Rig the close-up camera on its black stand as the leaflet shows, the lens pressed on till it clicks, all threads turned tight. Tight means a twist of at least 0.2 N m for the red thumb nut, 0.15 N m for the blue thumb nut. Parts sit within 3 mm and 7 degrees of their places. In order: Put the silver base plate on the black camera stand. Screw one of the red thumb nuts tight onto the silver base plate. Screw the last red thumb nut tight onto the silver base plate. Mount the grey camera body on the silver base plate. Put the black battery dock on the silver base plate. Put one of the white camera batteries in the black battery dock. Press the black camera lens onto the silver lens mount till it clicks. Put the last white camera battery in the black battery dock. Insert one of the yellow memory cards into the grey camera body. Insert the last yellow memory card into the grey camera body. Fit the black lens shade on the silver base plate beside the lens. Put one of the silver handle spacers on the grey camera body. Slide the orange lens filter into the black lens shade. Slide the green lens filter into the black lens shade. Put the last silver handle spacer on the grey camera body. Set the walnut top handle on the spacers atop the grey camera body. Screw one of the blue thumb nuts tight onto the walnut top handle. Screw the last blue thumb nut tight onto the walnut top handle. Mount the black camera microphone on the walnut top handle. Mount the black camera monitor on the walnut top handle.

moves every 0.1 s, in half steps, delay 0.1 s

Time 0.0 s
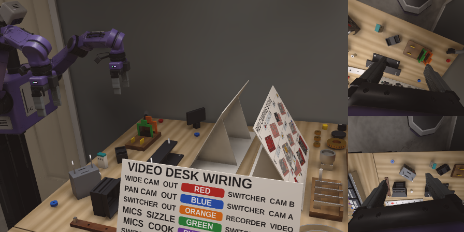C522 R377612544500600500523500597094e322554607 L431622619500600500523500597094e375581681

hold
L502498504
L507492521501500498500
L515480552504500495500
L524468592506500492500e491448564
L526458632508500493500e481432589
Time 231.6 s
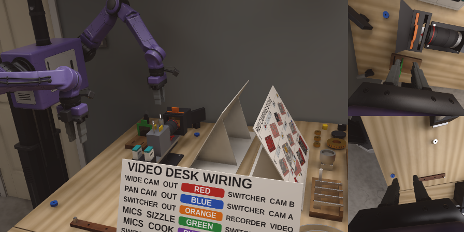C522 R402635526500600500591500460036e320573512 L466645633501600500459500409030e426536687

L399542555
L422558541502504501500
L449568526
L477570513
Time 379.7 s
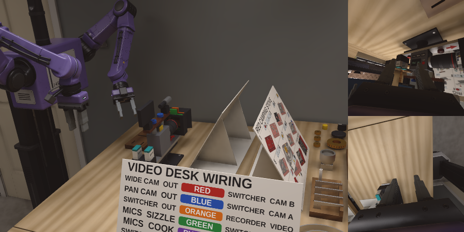C522 R404627527501600500408501538041e330533536 L436648607522567429595500530050e435545696

R496530499
hold
hold
hold
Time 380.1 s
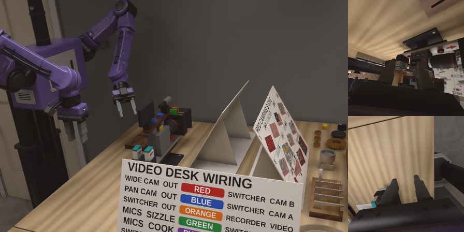C522 R402635526500600500408500538041e332535534 L436648607522567429595500530050e435544695

hold
hold
hold
hold
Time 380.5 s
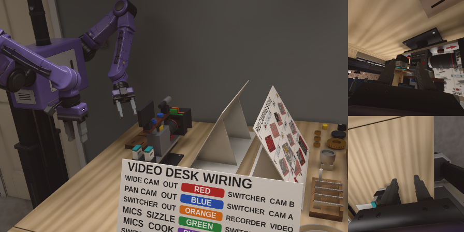C522 R402635526500600500408500538041e332535534 L436648607522567429595500530050e435544695

hold
hold
hold
hold
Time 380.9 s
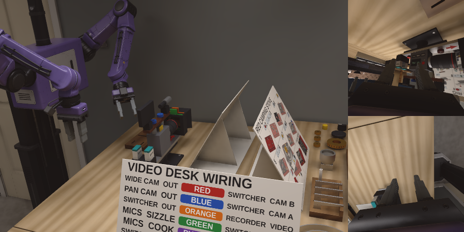C522 R402635526500600500408501538041e332535534 L436648607522567429595500530050e435544695

hold
hold
hold
hold
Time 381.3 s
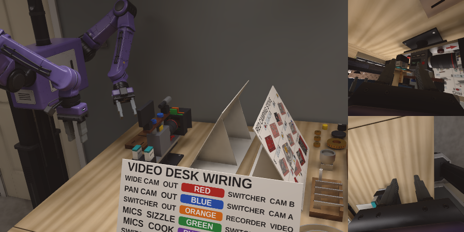C522 R402635526500600500408501538041e332535534 L436648607522567429595500530050e435544695

done
